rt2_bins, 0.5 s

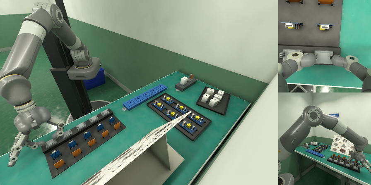R 126 -671 48, 17 -19 -97, -74 -67 0, 29, tips 0 -28 158, 30 124 158, 0 23 160, -30 124 158. Base. Camera 530 -987 564, 0 80 -61, 100 0 0

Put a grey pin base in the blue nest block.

0 130 130 164 128 128 128 232 128 129 128 128 119 135 128 127 128 128 119 135 128 128 128
